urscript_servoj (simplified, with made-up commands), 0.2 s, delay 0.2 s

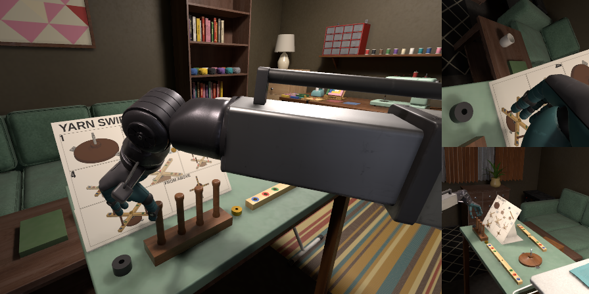R joints -42 94 151 -18 -60 2, 624 453 126, 15 -25 -96, 78 62 -4, 60, tips 15 10 122, 21 85 123, 4 85 123, -12 86 120, -28 87 105. Torso joints 543. Base. Camera 224 504 400, 80 -49 -36, -52 -85 0
servoj([-0.7322, 1.6399, 0.151, -0.3062, -1.0504, 0.0274])
rq_move(91)
set_thumb([0.015, 0.010, 0.122])
set_index([0.021, 0.085, 0.123])
set_middle([0.004, 0.085, 0.123])
set_ring([-0.012, 0.086, 0.120])
set_little([-0.028, 0.087, 0.105])
set_torso([0.543])
set_base([0.000, 0.000, 0.0000])

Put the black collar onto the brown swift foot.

servoj([-0.7539, 1.5316, 0.153, -0.2136, -0.8005, -0.3249])
set_index([0.021, 0.085, 0.124])
set_ring([-0.012, 0.085, 0.120])
